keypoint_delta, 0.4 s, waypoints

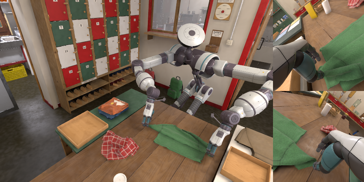R 109 851 945, 0 100 1, -47 1 -88, 40, tips 22 28 153, 30 88 154, 6 88 155. L 514 850 683, 0 100 0, 65 0 76, 40, tips 22 -28 153, 30 -88 154, 6 -88 155. Base. Camera 902, 1 51 86, 100 -2 0

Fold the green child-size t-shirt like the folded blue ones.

R500498500502500504498500496t500499500i500500501m500501500 L500498500503500504497500497t500501500i500499500m500500500 B500500500
